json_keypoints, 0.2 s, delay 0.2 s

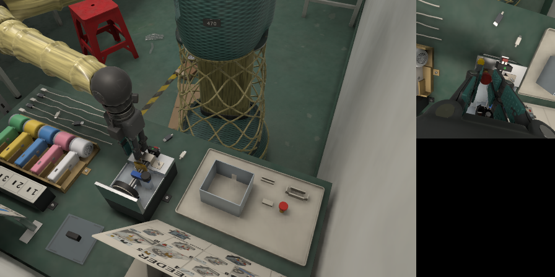R 690 -144 131, 0 0 -100, 30 95 0, 21. Base. Camera 1140 167 815, -59 -13 -79, -17 98 -4
{"arm": {"points": [690.3, -143.8, 251.5, 684.2, -163.9, 131.6, 696.7, -124.7, 131.4]}, "base": [0.0, 0.0, 0.000]}

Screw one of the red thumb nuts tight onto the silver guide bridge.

{"arm": {"points": [689.7, -144.5, 251.4, 676.5, -151.1, 131.3, 705.2, -138.1, 131.6]}}
